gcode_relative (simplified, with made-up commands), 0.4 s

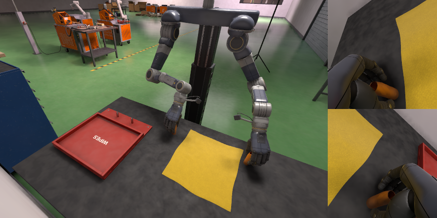R 464 44 45, 0 1 -100, 100 0 0, 38, tips 15 20 124, 21 73 125, 4 73 125, -12 74 122, -28 76 109. L 468 439 45, 0 0 -100, -94 -35 0, 38, tips 15 -20 125, 21 -73 125, 4 -73 125, -12 -74 122, -28 -76 109. Base. Camera 1064 283 654, -71 -37 -59, -48 88 3

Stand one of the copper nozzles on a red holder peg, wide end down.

T1 G91 G1 X0.0 Y0.0 Z0.0 A0.0 B0.0 C0.0 S27.8
T1 M100 (thumb) -0.1 4.9 0.0
T1 M100 (index) 0.0 -6.7 0.0
T1 M100 (middle) 0.0 -7.0 0.0
T1 M100 (ring) 0.0 -7.2 0.1
T1 M100 (little) -0.2 -7.1 0.0
T2 G91 G1 X0.3 Y0.3 Z-0.3 A0.0 B0.0 C0.0 S26.0
T2 M100 (thumb) 0.0 -7.5 -0.3
T2 M100 (index) 0.0 6.0 0.0
T2 M100 (middle) 0.0 5.6 0.0
T2 M100 (ring) 0.0 6.9 0.0
T2 M100 (little) -0.2 7.0 0.0
